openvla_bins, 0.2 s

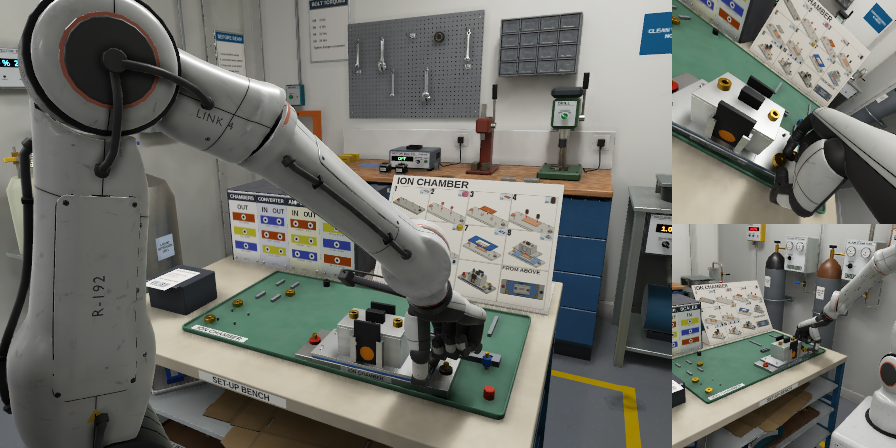R 161 256 796, 3 96 27, 51 -24 82, 10, tips 24 44 154, 25 90 156, 9 62 103, -14 58 90, -30 56 82. Base. Camera 491, -3 -96 -27

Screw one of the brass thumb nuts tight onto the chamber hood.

118 125 137 128 128 128 19 128 128 128 128 128 128 128 128 128 128 128 130 128 128 128 128 128 128
